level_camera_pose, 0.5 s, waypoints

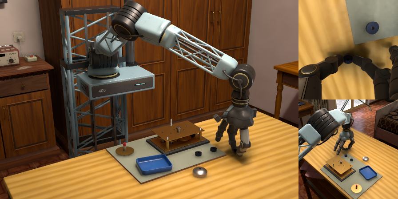R 319 665 1242, 1 100 2, -26 -1 97, 18, tips 0 -22 175, 30 100 175, 0 19 178, -30 100 175. Camera 699, 0 35 94, 100 1 0
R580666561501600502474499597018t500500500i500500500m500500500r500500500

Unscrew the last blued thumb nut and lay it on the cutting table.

R580669561501600501474499597003t500508497m500486495
